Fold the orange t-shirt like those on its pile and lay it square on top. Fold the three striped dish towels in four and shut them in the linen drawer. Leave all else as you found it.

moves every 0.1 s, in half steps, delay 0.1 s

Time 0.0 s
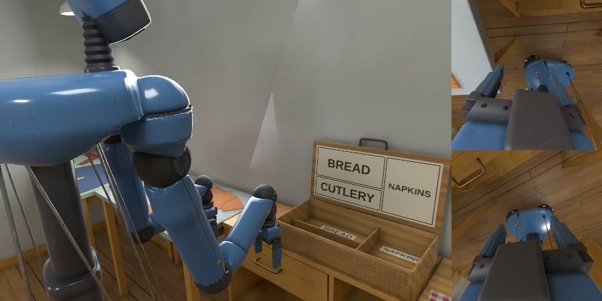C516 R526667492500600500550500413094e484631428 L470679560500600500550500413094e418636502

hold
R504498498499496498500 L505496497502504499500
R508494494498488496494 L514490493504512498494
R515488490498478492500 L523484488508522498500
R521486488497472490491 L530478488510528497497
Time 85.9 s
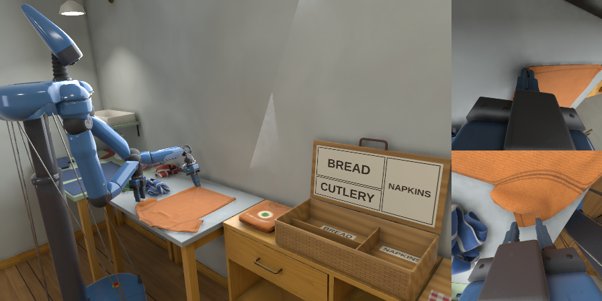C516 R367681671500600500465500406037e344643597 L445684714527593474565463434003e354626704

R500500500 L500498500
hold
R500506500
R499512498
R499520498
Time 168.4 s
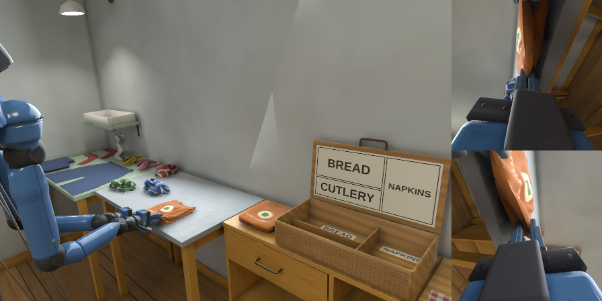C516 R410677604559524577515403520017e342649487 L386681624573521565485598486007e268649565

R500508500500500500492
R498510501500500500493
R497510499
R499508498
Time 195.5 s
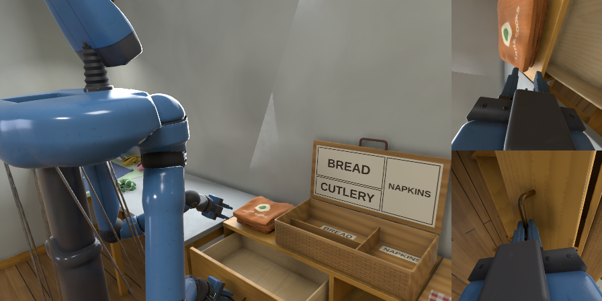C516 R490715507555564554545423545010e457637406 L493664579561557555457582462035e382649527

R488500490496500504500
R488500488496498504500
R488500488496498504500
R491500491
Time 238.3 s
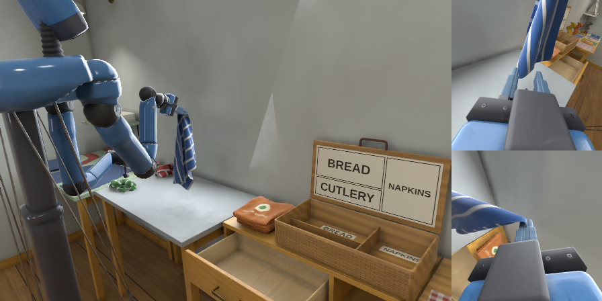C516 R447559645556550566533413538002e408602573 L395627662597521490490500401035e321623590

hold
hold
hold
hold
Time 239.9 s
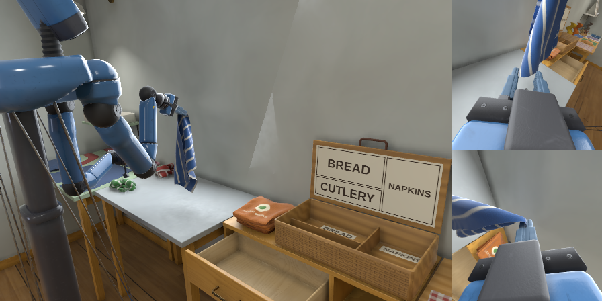C516 R447559645556550566533413538002e408602573 L395627662597521490490500401035e321623590

hold
hold
hold
hold
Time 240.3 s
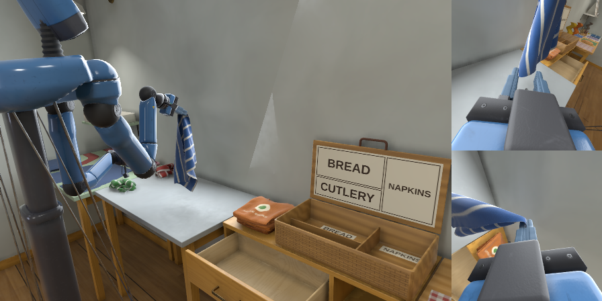C516 R447559645556550566533413538002e408602573 L395627662597521490490500401035e321623590

hold
hold
hold
hold
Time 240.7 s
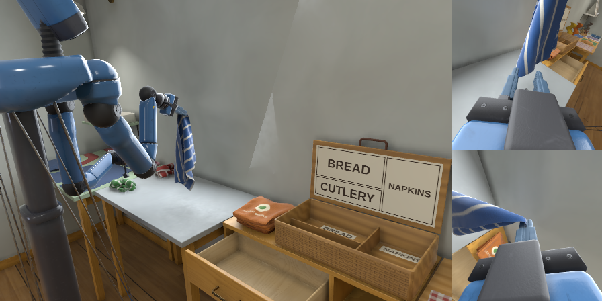C516 R447559645556550566533413538002e408602573 L395627662597521490490500401035e321623590

hold
hold
hold
hold
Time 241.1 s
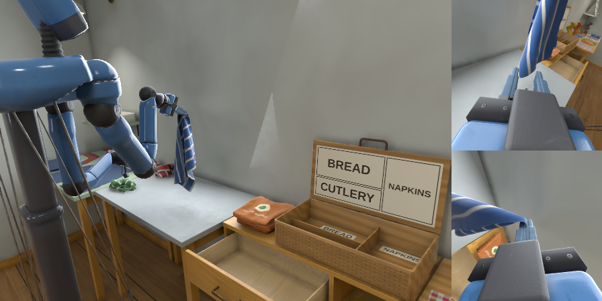C516 R447559645556550566533413538002e408602573 L395627662597521490490500401035e321623590

hold
hold
hold
hold
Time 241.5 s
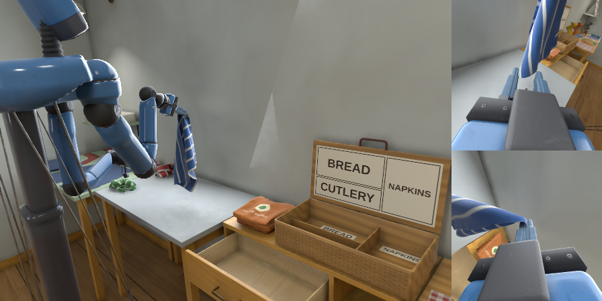C516 R447559645556550566533413538002e408602573 L395627662597521490490500401035e321623590

hold
hold
hold
hold
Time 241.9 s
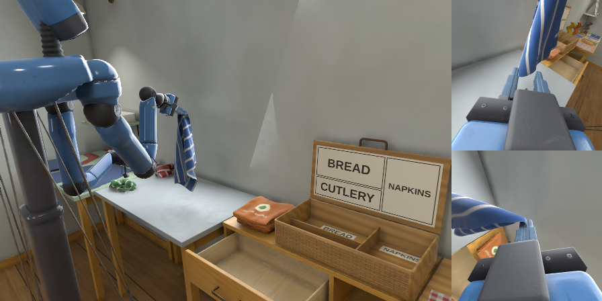C516 R447559645556550566533413538002e408602573 L395627662597521490490500401035e321623590

hold
hold
hold
hold
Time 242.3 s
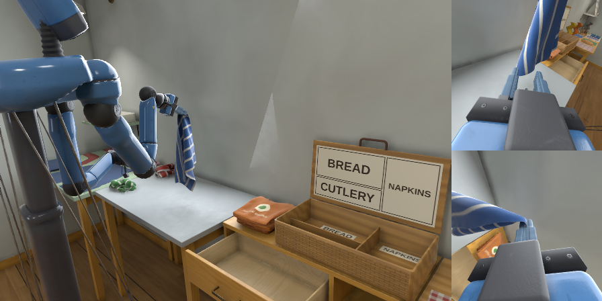C516 R447559645556550566533413538002e408602573 L395627662597521490490500401035e321623590

hold
hold
hold
hold
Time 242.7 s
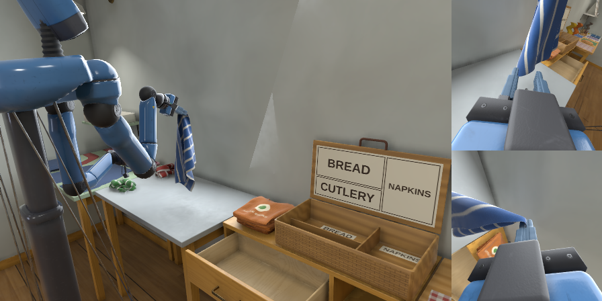C516 R447559645556550566533413538002e408602573 L395627662597521490490500401035e321623590

hold
hold
hold
hold
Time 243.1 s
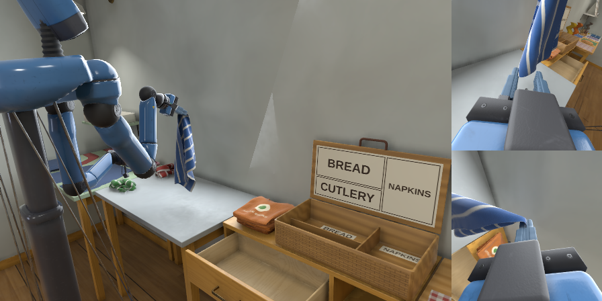C516 R447559645556550566533413538002e408602573 L395627662597521490490500401035e321623590

hold
hold
hold
hold
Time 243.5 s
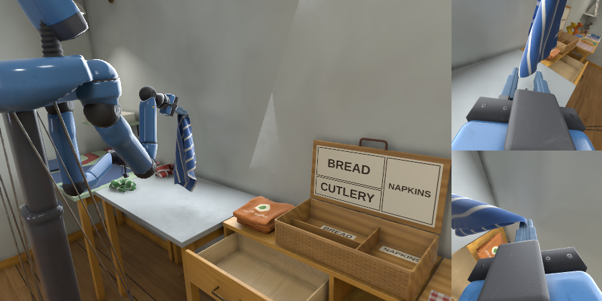C516 R447559645556550566533413538002e408602573 L395627662597521490490500401035e321623590

hold
hold
hold
hold
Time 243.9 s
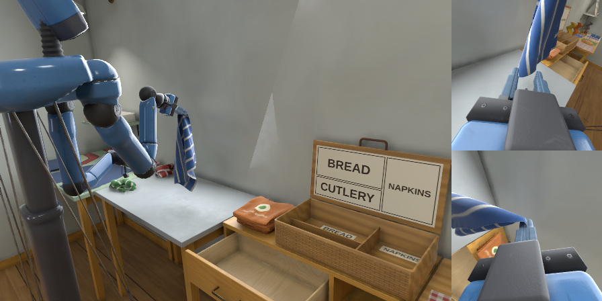C516 R447559645556550566533413538002e408602573 L395627662597521490490500401035e321623590

hold
hold
hold
hold
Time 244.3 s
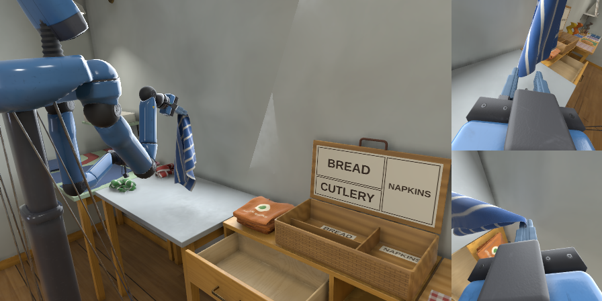C516 R447559645556550566533413538002e408602573 L395627662597521490490500401035e321623590

hold
hold
R502498504500504500500 L504506498499494503500
R504496509500508500500 L507512496499486507500
R506496513500512500500 L512516492500480509500
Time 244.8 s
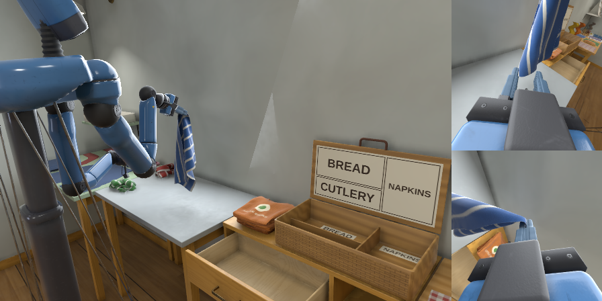C516 R447559647558550564534414537002e407601574 L396628661597523495495499400035e321623587

R508494516500516500500 L515520490498476510497
R509494518500516500500 L518522491497474513500
R506494517500516500500 L520520490497474513500
R506494517502516499500 L521518489497474513500
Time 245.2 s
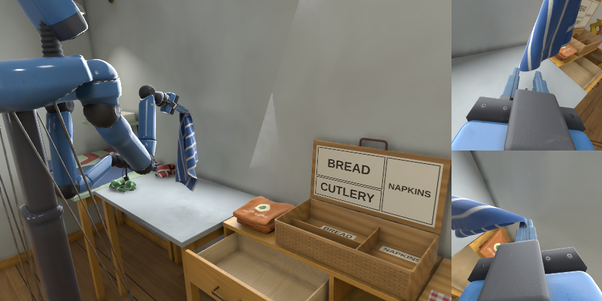C516 R449558650564551557538414533002e406599577 L400632660595531511512498401032e317622580

R509494518502516499500 L521516489497474513500
R509494518500516500500 L521512489499474512500
R507494519500516500500 L523510488499474512500
R507494519500516500500 L526508489497474513500
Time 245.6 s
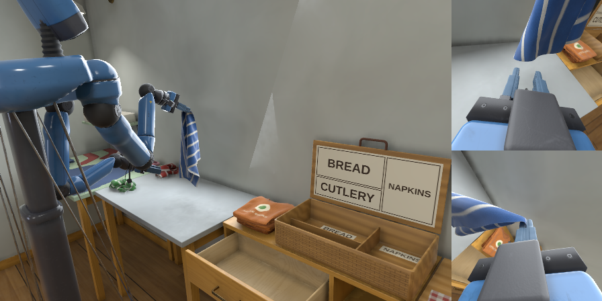C516 R451557655572550548542413527002e404594582 L405636657586541531534499406032e309621574

R506494517500516500500 L526506489498472510500
R509494518500514500500 L526502489501472506500
R509496518500514500500 L528500488503474501500
R508494516500516500500 L530498489506474495500
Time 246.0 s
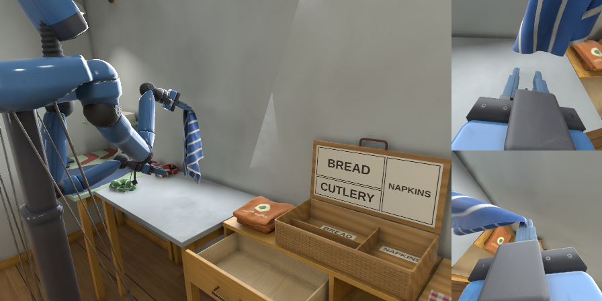C516 R453556659577550539545414523002e403589587 L412637655576545548553501415032e304621579

R506494517500516500500 L532498488509474491500
R507494519502516499500 L536496487509474491500
R507494519502516499500 L537496488509474491500
R508496516501514502500 L538494488511474490500
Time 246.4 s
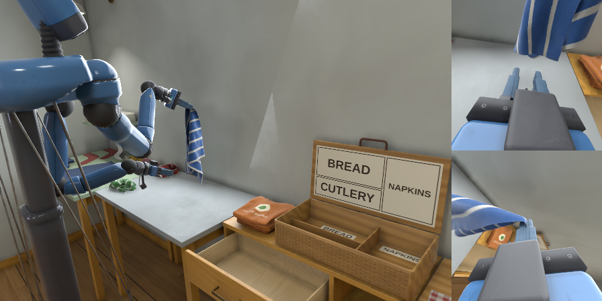C516 R454555663582550529547413517002e402584591 L420636652567536565569502427032e305622587

R508496516501514502500 L540492487511474490500
R509494518500516500500 L542488486511474490500
R509494518500516500500 L543486488511474490500
R508494516500514500500 L545486487509474491500
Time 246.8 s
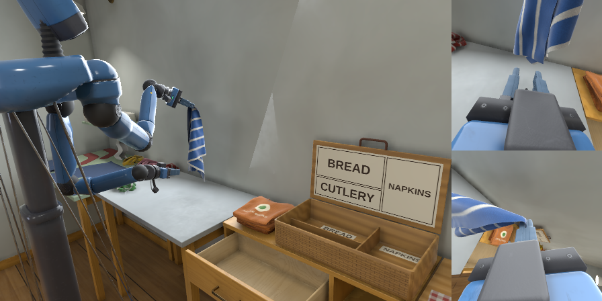C516 R456554666584550520549413512002e402578594 L428635649557526578580503441032e314623592

R508494516500514500500 L544484485509476491500
R506496513502512499500 L536486487507480492500
R504498507503508501500 L525490492504486496500
L512494496
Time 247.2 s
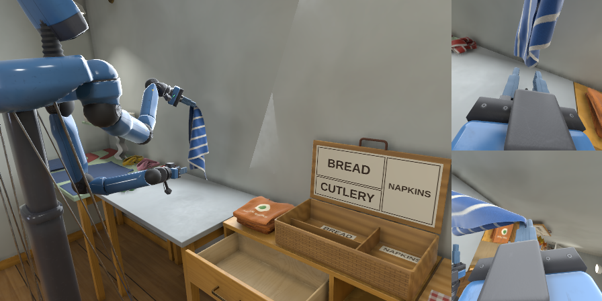C516 R458553670586550511550413506002e403570598 L437631646543518588590500456032e332623593

hold
R497498499 L497500499499500498500
hold
L500500500
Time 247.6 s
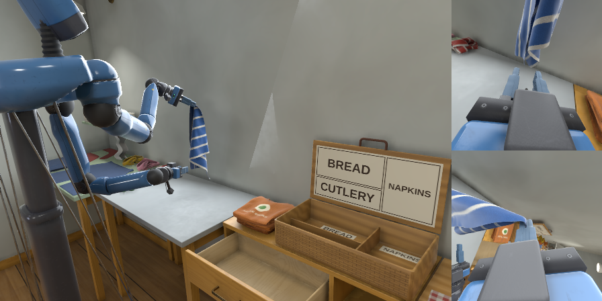C516 R457553670586550511550413506002e403570598 L437631646543517589590500457032e332623593

hold
hold
hold
hold
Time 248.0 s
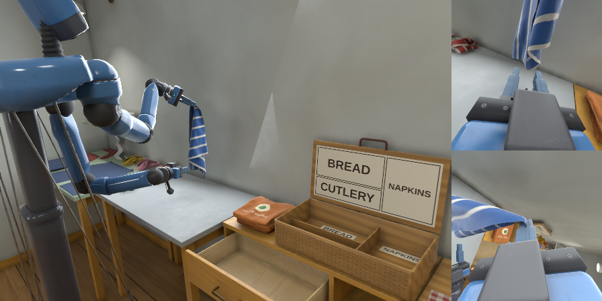C516 R458553670586550511550414506002e403570598 L438631646543517589590500457032e332623593

hold
hold
hold
hold
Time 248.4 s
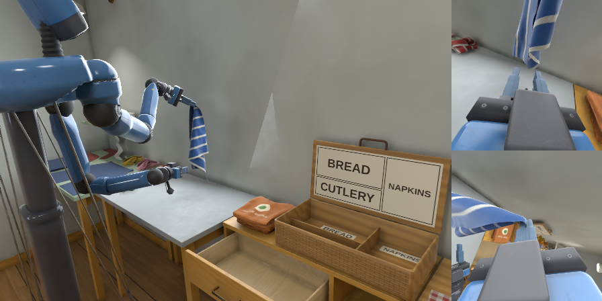C516 R457553670586550511550414506002e403570598 L437631646543517589590500456032e332623593

hold
hold
hold
hold
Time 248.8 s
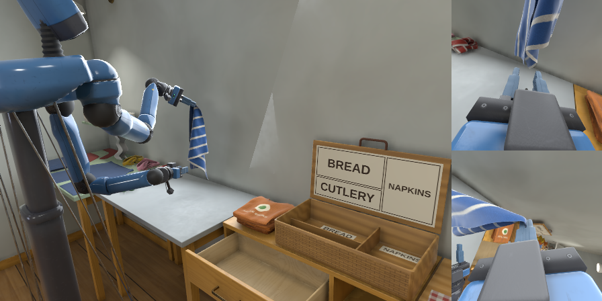C516 R458553670586550511550414506002e403570598 L438631646543517589590500456032e332623593

hold
hold
hold
hold
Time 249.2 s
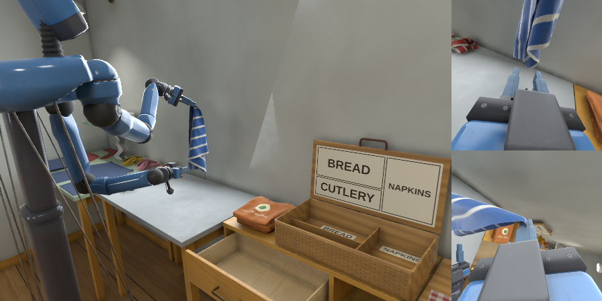C516 R458553670586550511550414506002e403570598 L438631646543517589590500456032e332623593

hold
hold
hold
hold
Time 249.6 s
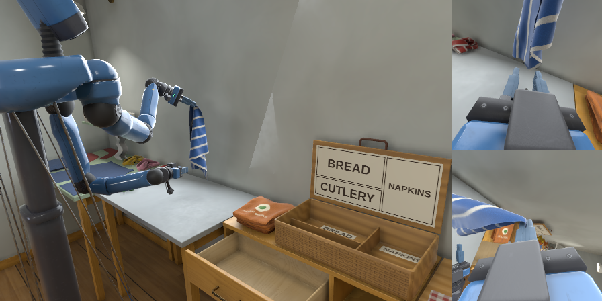C516 R457553670586550511550414506002e403570598 L438631646543517589590500456032e332623593

hold
hold
hold
hold
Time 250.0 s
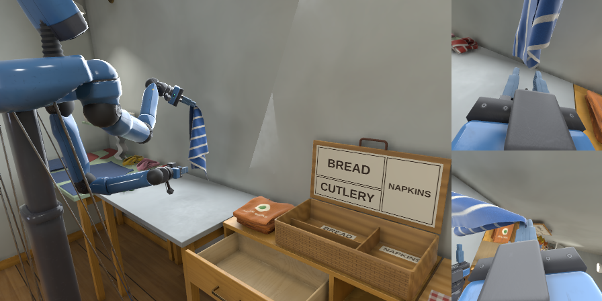C516 R458553670586550511550414506002e403570598 L438631646543517589590500456032e332623593

hold
hold
hold
hold
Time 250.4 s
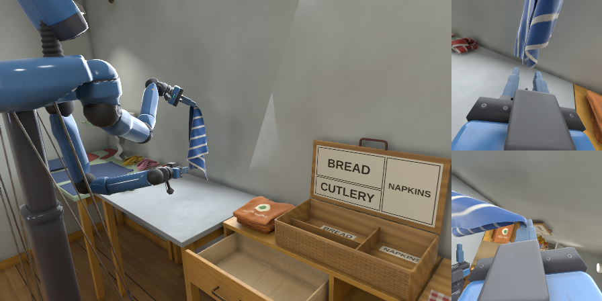C516 R458553670586550511550414506002e403570598 L438631646543517589590500456032e332623593

hold
hold
hold
hold
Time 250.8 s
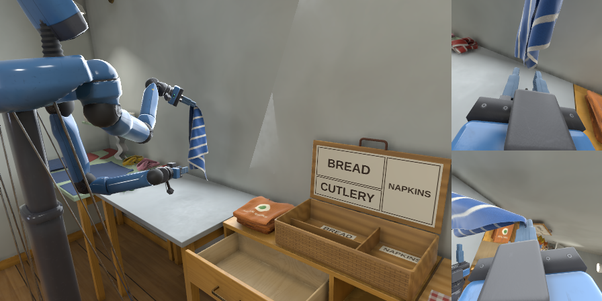C516 R458553670586550511550414506002e403570598 L438631646543517589590500456032e332623593

hold
hold
hold
hold
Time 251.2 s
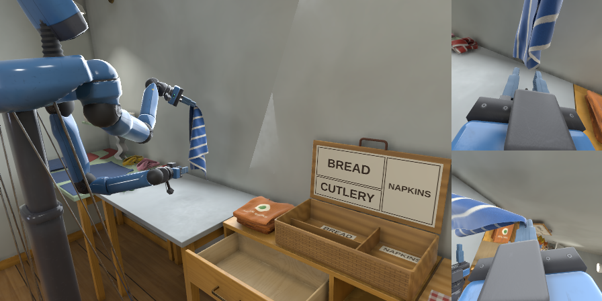C516 R458553670586550511550414506002e403570598 L438631646543517589590500456032e332623593

hold
hold
hold
hold
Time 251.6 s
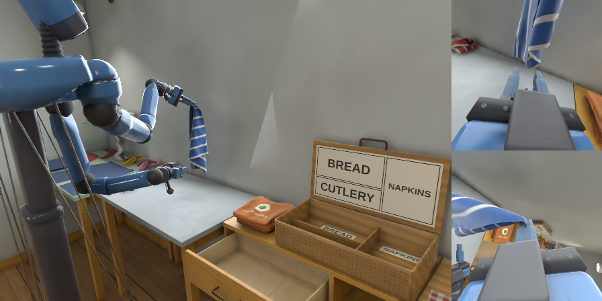C516 R458553670586550511550414506002e403570598 L438631646543517589590500456032e332623593

hold
hold
hold
hold
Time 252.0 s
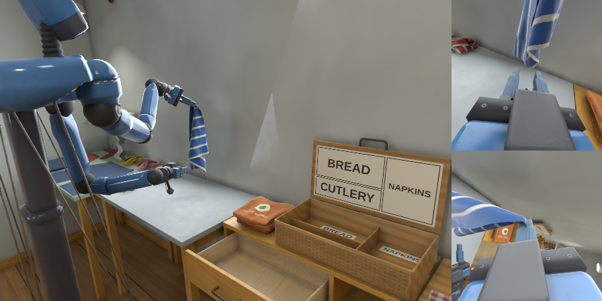C516 R458553670586550511550414506002e403570598 L438631646543517589590500456032e332623593

hold
hold
hold
hold
hold
